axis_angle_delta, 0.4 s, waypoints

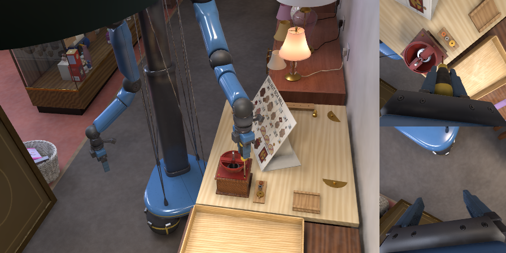R 131 -449 726, 0 0 -100, 98 22 0, 94. L 705 125 1054, 0 0 -100, 100 7 1, 30. Base. Camera 1761 -362 2111, -76 20 -61, 33 94 -10

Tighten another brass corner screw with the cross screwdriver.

right position: 0.0 0.0 0.0
left position: 0.0 0.0 -0.3; rotation: 0.00 0.00 -1.00 51.5; gripper: 0.0
base: 0.0 0.0 0.0
